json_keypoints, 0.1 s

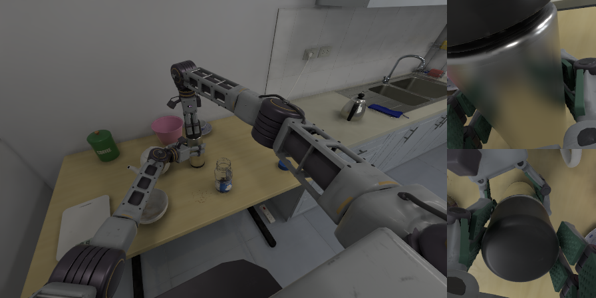R 778 -186 1079, 2 0 -100, 99 -14 2, 71. L 781 -196 959, 48 -82 -32, -86 -51 1, 73. Camera 104 -37 1529, 69 -31 -66, -41 -91 0
{"right": {"points": [775.5, -185.6, 1199.2, 732.4, -179.8, 1078.3, 822.9, -192.4, 1080.1]}, "left": {"points": [722.6, -98.0, 997.4, 740.8, -219.7, 959.6, 820.6, -172.0, 959.0]}}

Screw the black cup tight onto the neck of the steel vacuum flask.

{"right": {"points": [775.1, -186.3, 1193.3, 740.0, -178.1, 1073.0, 812.3, -194.6, 1073.6]}, "left": {"points": [723.5, -98.6, 997.2, 752.3, -215.5, 959.6, 817.6, -173.6, 959.4]}}
